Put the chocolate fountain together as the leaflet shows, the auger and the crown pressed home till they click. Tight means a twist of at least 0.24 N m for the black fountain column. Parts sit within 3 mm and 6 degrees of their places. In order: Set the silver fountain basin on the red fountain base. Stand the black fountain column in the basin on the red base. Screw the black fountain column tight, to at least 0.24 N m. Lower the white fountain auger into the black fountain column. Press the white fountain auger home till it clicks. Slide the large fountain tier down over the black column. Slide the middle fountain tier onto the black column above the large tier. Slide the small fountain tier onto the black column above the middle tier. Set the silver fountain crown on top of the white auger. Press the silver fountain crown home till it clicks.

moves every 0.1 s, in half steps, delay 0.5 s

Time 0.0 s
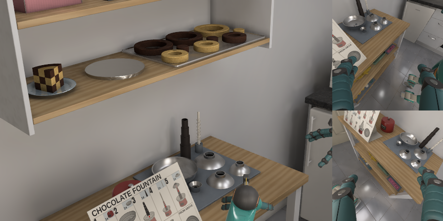C523 R636716639427567515497476597126t500425646i512574647m488574647e709733668 L558723562515565575598499481126t500575645i512426647m488426647e531744476

hold
R500496500 L500496500
R501486498e493488502 L501484498e503486500
R501472498e492476504 L501470498e504472498
R503458500502500501500e493464502 L501458498502500501500e504460498
R503452500e494458501 L503454500e504456501
R501456498e497458500 L503454500e504456501
R501460498e501462498 L500458500e508460496
R501462498e504464498 L500462500e507462495
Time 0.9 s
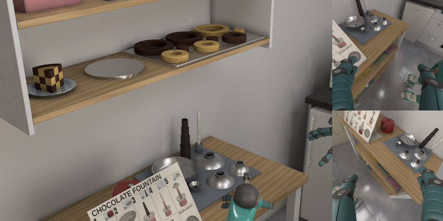C523 R636714639427567515497476597126t500425646i512574647m488574647e709732669 L559720562515565575598499481126t500575645i512426647m488426647e531742476

R501464498500500503500e504466498 L501464498500500503500e507464498
R503460500e508462496 L503460500e509460495
R503454500e511454496 L503452500e512450492
R501452498e511450493 L501452498e513450490
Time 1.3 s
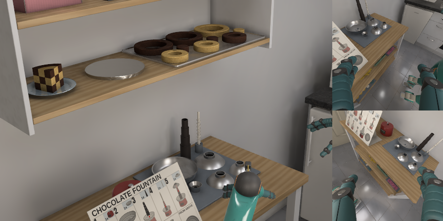C523 R636704639427566515498475597126t500425646i512574647m488574647e707724669 L559710562515564575598500481126t500575645i512426647m488426647e532733476

R501456498e513454493 L501456498e513454490
R500462500e513460493 L500462500e515460491
R502462501e516458492 L502460501e517458491
R500458500e519454489 L500458500e521454486
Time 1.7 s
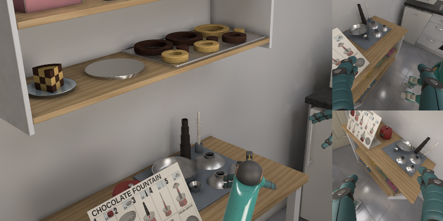C523 R637694638426565515498475597126t500425646i512574647m488574647e709713668 L560700561514564575598501481126t500575645i512426647m488426647e535721475

R500460500e520454488 L500462500e524456486
R496468502e524458486 L496472502e527464486
R493482505500500497500e523468487 L493484505500500497500e527474486
R492500507498500496500e509486495 L491502505498500496500
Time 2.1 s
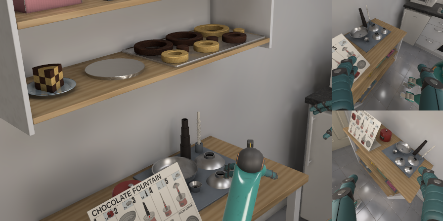C523 R637685638426565515498475597126t500425646i512574647m488574647e712703666 L560690561514564575598501481126t500575645i512426647m488426647e538711473

R493506505e499502502 L493510505
R496502502
hold
hold
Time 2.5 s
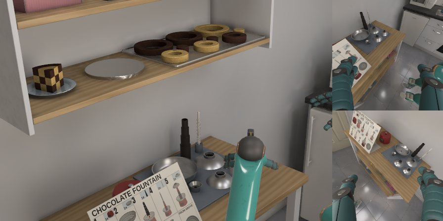C523 R637678638426566515497475597126t500425646i512574647m488574647e717694663 L559684561515564575598500481126t500575645i512426647m488426647e543703470

L502496497
B502502499
B507505497
B513510495
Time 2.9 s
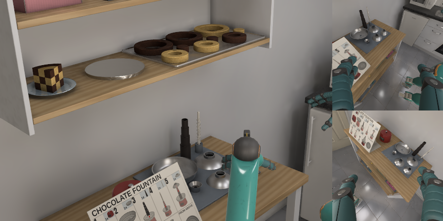C523 R635679639427567514497476597126t500425646i512574647m488574647e717695663 L558686562516565575598498481126t500575645i512426647m488426647e544704470

B519514492
B524518490
B529522488
B534526486
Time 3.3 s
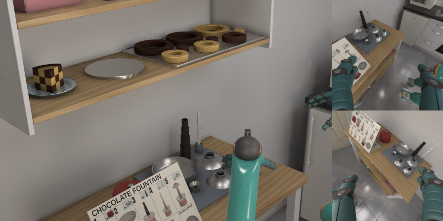C523 R635679639427567515497476597126t500425646i512574647m488574647e717694663 L558685562515565575598499481126t500575645i512426647m488426647e543704470

B538529484
B542531483
B545533482
B547535480
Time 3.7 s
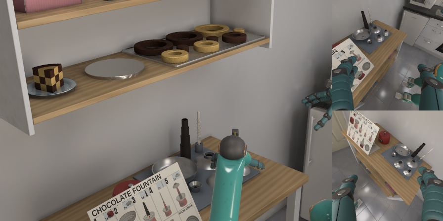C523 R626679639427567517500476597126t500425646i512574647m488574647e707694660 L546685564517565574598499478126t500575645i512426647m488426647e528704472

B549536479
B550537479
B551538479
B551538479
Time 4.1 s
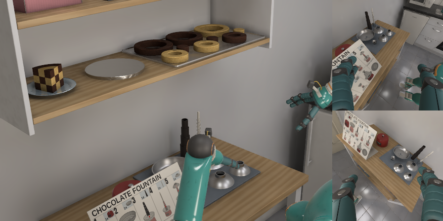C523 R609679638428567521505476597126t500425646i512574647m488574647e691694656 L525685568521565573596499473126t500575645i512426647m488426647e503704477

B549537480
B546535481
B545533481
B542531482
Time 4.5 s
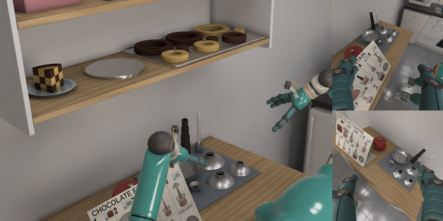C523 R591679639430567524510476596126t500425646i512574647m488574647e678694652 L504685573525565572595499468126t500575645i512426647m488426647e481704483

B539528484
B534525486
B529522488
B524519490
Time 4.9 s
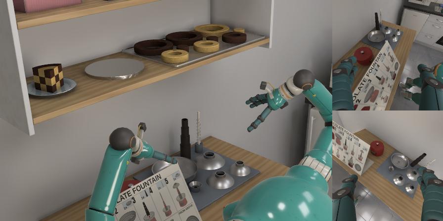C523 R571679640431567529516476596126t500425646i512574647m488574647e658694649 L481685580530564570593499462126t500575645i512426647m488426647e452704491

B518514492
B513510495
B507505497
hold
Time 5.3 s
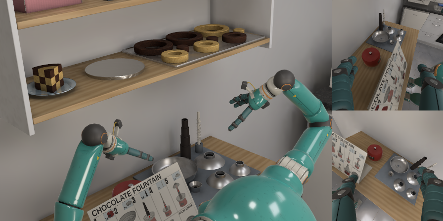C523 R555679643433567532521476595126t500425646i512574647m488574647e640694647 L461685588533565569590499457126t500575645i512426647m488426647e425704502

hold
hold
hold
hold
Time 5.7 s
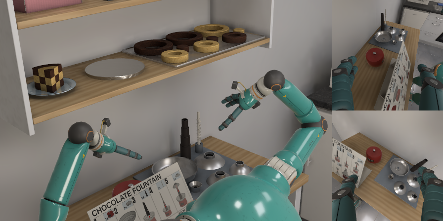C523 R549679644433567533523476594126t500425646i512574647m488574647e635694646 L455685590534564568590499456126t500575645i512426647m488426647e418704505

hold
hold
R493518517497506501500t500503500i500497500m500497500 L492504483503496499500
R480538535494514504500t500512500i500489500m500489500 L481508463508494497500
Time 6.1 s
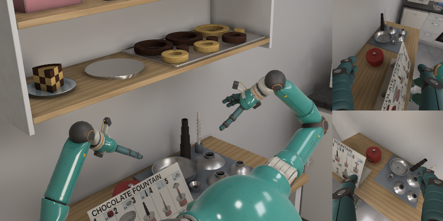C523 R550678644433567533523476594126t500425646i512574647m488574647e635694646 L456685590534564568590499456126t500575645i512426647m488426647e417704505

R471556553491524507500i500488500m500488500 L469512445511490496500
R467566562489530506500t500510499i500489499m500489499 L466514437513488495500
R464574567486532507500t500507499i500490499m500490499 L471512446511490496500
R464574569483534508500t500506500i500489500m500489500 L481508463505496498500
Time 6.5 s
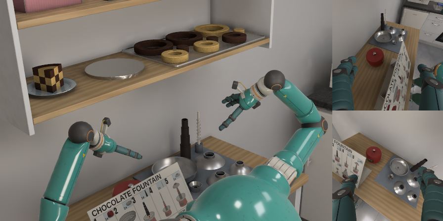C523 R550680645434567534524476594126t500426646i512573647m488573647e635695647 L455685589534564569590499457126t500575645i512426647m488426647e417704503

R465574572483534508500t500506500i500488500m500488500 L492504483
R466576575485534509500t500506500i500487500m500487500 L497502497500500500500
R471576572487534510500t500508500i500488500m500488500
R473578573487534510500t500508500i500488500m500488500
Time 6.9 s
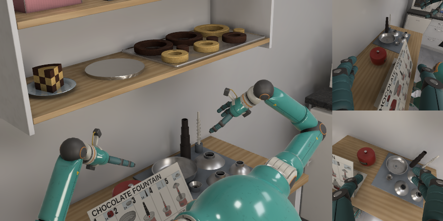C523 R544692656437567540541484590104t500438646i512559647m488559647e635701647 L449688578530557576593499463126t500575645i512426647m488426647e418710490

R479578574489532510500t500509500i500488500m500488500
R484578573491530511500t500509500i500488500m500488500
R488580573493528510500t500509500i500489500m500489500
R491582572495528511500t500509500i500495500m500495500
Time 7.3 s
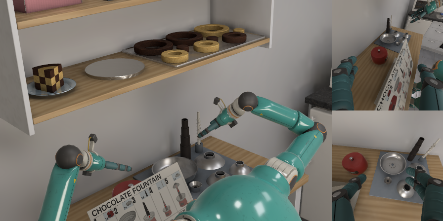C523 R537708672444569547562497578083t500446645i512545646m488545646e635703647 L447688575530556577593500464126t500575645i512426647m488426647e419714484

R491584570497526512500t500512500i500496500m500496500
R493584567497526512500t500512500
R493586567499526513500t500503499i500496499m500496499
R493588567502526512500t500513496i500488497m500488497
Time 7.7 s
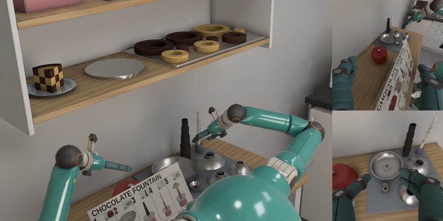C523 R532728689452569554580509560055t500458646i512530647m488530647e633705649 L447688575530556577593500464126t500575645i512426647m488426647e419714484

R493588562502526512500t500504499i500498499m500498499
R491580555500524511500t500515497i500492498m500492498
R491564542499520508500t500498502i500506502m500506502
R493542527499512506500t500496502
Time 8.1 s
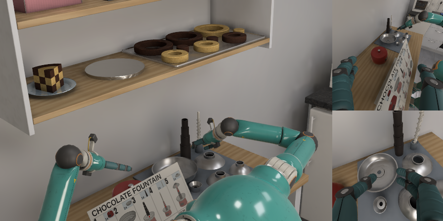C523 R531744702456567560587516546040t500469646i512526647m488526647e629715651 L447688575530556577593500464126t500575645i512426647m488426647e419714484

R496522514501506503500
hold
hold
hold
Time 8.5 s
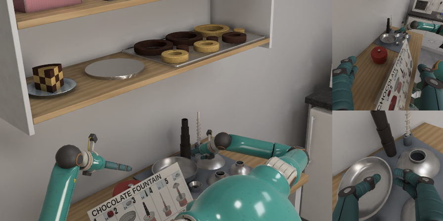C523 R529763715463563568593524528023t500480643i512519645m488519645e621734651 L447688575530556577593500464126t500575645i512426647m488426647e419714484

R499514497
R495530496
R493538495
R493538497
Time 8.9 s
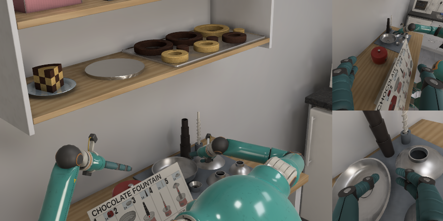C523 R529766717464563569593525526035t500473645i512525647m488525647e619736651 L447688575530556577593500464126t500575645i512426647m488426647e419713484

R493536495
R493530495
R497518497
hold
